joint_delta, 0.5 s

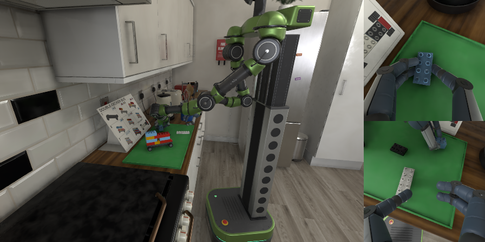R joints -6 -27 129 36 -71 66, 427 -137 975, 67 -3 -74, 16 -97 18, 43, tips 0 -31 130, 12 30 131, -12 29 131. L joints -23 40 42 47 -95 15, 612 -168 939, 21 -61 -76, -98 -18 -12, 24, tips 0 20 144, 12 -19 145, -12 -22 147. Torso joints 729. Base. Camera 558 1092 1460, -8 -93 -35, -100 9 0

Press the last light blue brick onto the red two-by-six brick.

R500499501500500500501t500500500i500500500m500501499 L521372757522505671485t500474488i500521492m500525491 B500500500
